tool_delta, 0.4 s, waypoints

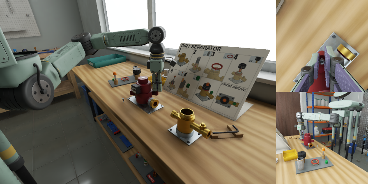R 78 295 626, 0 100 0, -29 0 -96, 9. Base. Camera 390, -3 45 89, 100 7 0

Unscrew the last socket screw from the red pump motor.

R496495500500500386498 B500500500
